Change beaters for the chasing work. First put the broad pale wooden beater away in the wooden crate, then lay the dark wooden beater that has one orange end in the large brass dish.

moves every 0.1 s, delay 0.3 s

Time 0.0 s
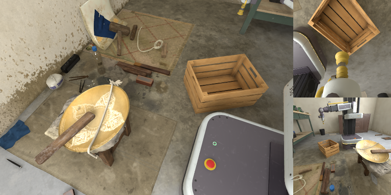C555 R608608442500600500540500592040e607556417

hold
R493501497
R483504491
R470507484499500499500
R459510479
R452511475498500499500
R449512473498500499500
R448512473498500499500
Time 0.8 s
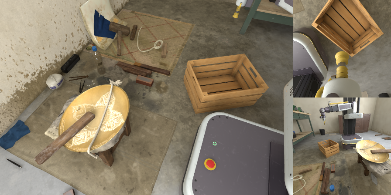C555 R600610438501600499540500592040e602558414

R447512473498500499500
R448512473498500499500
R448512473
R448512474499500499500
R448512473498500499500
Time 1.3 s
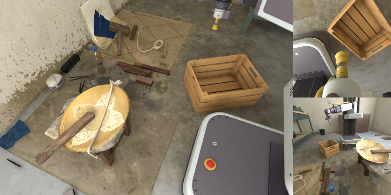C555 R575616424503600496540502592040e581562404

R448512473498500499500
R448512473498500500500
R448512473498500500500
R448512473498500499500
R448512474498501499500
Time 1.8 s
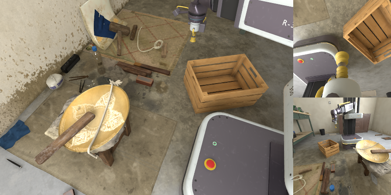C555 R552621412505600494540503592040e560567393

R448512473498500499500
R448512473498500499500
R448512473498500499500
R447512473
R448512473498500500500
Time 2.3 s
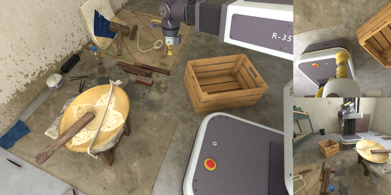C555 R524628397508599491540505591040e538572384

R448512473498500499500
R448512474498500499500
R448512474498500499500
R448512473498500499500
R448512473498500499500
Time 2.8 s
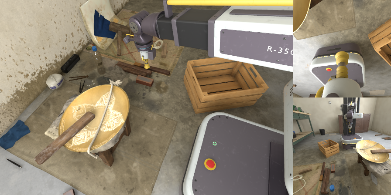C555 R499634383510599489541507591040e515578374

R448512473498500499500
R448512474
R448512473498500499500
R448512473498501499500
R448512473498501499500
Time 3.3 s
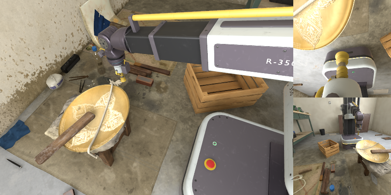C555 R476639371512598486541508591040e490584365

R448512473498500499500
R448512473498500499500
R448512473498500499500
R448512473
R448512474498500499500
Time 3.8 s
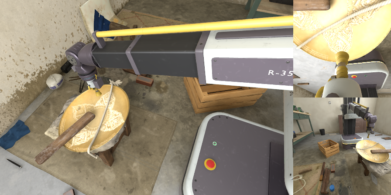C555 R448646356514598483541510591040e466590356

R448512473
R449512474498500499500
R451511474498500499500
R458510479
R467508483
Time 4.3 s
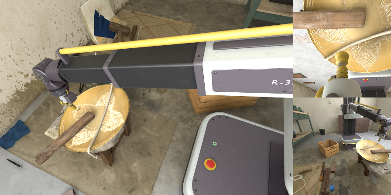C555 R423652342516597481542511590040e440597346

R480505490499500500500
R491502496
hold
hold
hold
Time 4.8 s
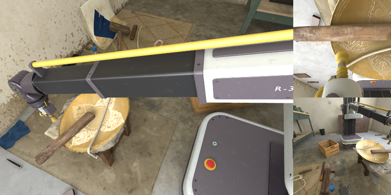C555 R406656333517596479542513590040e422601338

R501502500
R502512497
R504524494
R505539491500499500500
R506547489499499501500
R506545490
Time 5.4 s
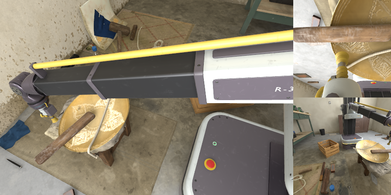C555 R407659333517596478542513590040e421603338

R506535492
R504523494
R503516496
R501509498
hold
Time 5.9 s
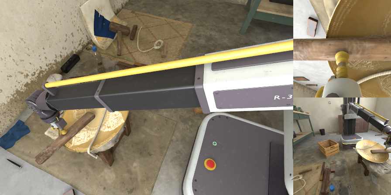C555 R410678328517596478541514590040e424620335

hold
R500501500
hold
R500501500500500500460
hold
hold
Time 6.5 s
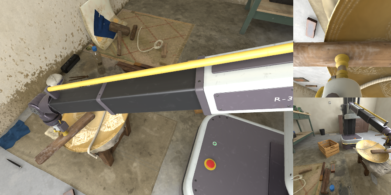C555 R410681328516596478541514590040e424624334

hold
hold
hold
R500497501
R499489502
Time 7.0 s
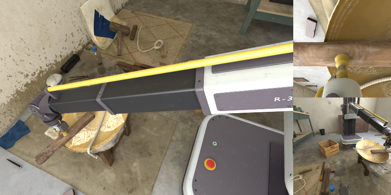C555 R410681328516596478541514590000e424624334

R498477503
R498465503
R499457502
R499451501
R500454500
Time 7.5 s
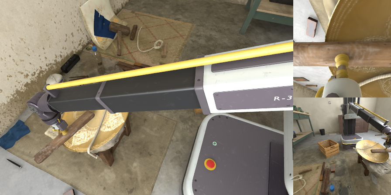C555 R410677328516596478541514590000e424621334

R500464500
R500478500
hold
R500497500
hold
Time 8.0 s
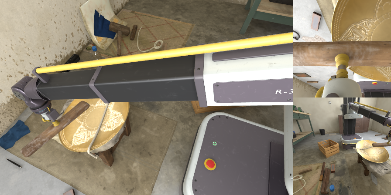C555 R410657329516596478541514590000e425602334

hold
R509494505
R521489510501502500500
R535485517502503500500
R544485521502504500500
R551486525502504500500
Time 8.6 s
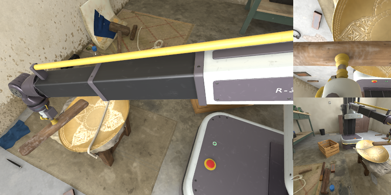C555 R410654329516596478541514590000e425600335

R554489526502505501500
R554493526502505501500
R554495526502504500500
R553497526502504500500
R554498527502504500500
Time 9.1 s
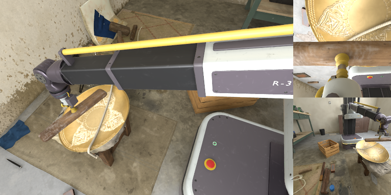C555 R431648340514597480547512588000e447593343

R554500527502505500500
R554500526502505500500
R554501526502505501500
R554501526502504501500
R553501526502504500500
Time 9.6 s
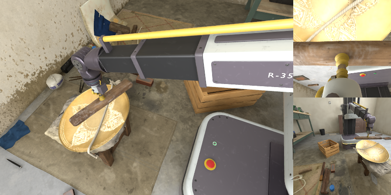C555 R458647353512598482553509584000e473591353

R554500526502504500500
R555500526502505500500
R554500526502505500500
R554501527503505500500
R553501526503504500500
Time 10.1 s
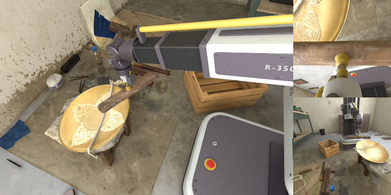C555 R484648366509598484559508580000e499591362

R554501526502504500500
R553500525502505500500
R554500526502505501500
R554500526502505500500
R553501526502504500500
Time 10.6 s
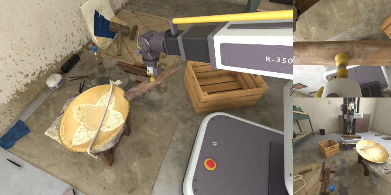C555 R510648380507599487565505576000e523590371

R553501526502504500500
R553501526502504500500
R554501527502505500500
R554501527503505500500
R554501526503505500500
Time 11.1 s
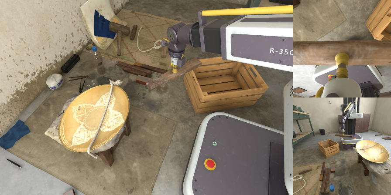C555 R536649393505599489571504570000e547590380

R553502526502504500500
R553504526502504500500
R553507526502505500500
R553509526502505500500
R552512526502505500500
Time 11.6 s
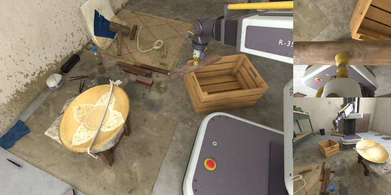C555 R563650406503600492576503564000e569591389

R552515526502504500500
R551518525502504500500
R551520526502505500500
R549521525502505500500
R549524524502505500500
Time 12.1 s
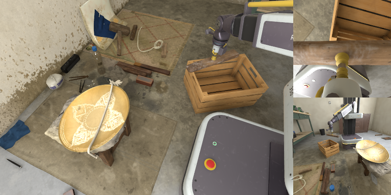C555 R588656419502600495581501558000e591596400

R546526522502504500500
R542525521502504500500
R534521517502503500500
R525515512501503500500
R513508506
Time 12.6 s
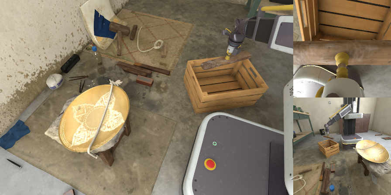C555 R612667431500600498586501552000e611606411

hold
R500499500
hold
R500499500
R500500500
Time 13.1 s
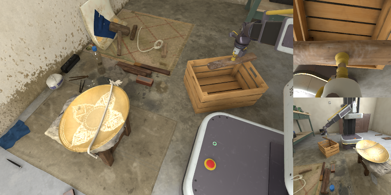C555 R623674437500600500588500548000e621613416

R500503500e501503500
R500507500e501508500
R500512500e501512500
R500517500e500517500
R500520500e500520500
R500525500e500525500
R500525500e500525500
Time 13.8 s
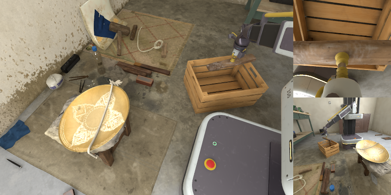C555 R623677437500600500588500548000e621616416

R500523500e500523500
R500520500e500521500
R500522500e500522500
R500521500e500521500
R500520500e500520500
